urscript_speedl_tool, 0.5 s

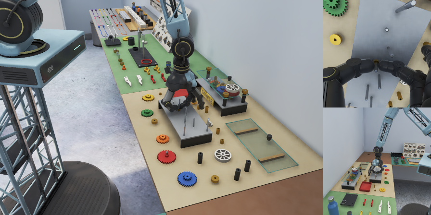R 73 605 926, -1 100 3, 87 -1 50, 6, tips 0 -17 158, 30 95 176, 0 12 160, -30 95 176. Base. Camera 666, 0 54 84, 100 0 0

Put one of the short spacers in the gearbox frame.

speedl(in_tool([0.000, 0.000, 0.008, 0.00, 0.00, 0.00]), a=5)
rq_move(255)
set_thumb([0.000, 0.000, 0.000])
set_index([0.000, 0.000, 0.000])
set_middle([0.000, 0.000, 0.000])
set_ring([0.000, 0.000, 0.000])
set_base([0.000, 0.000, 0.000])
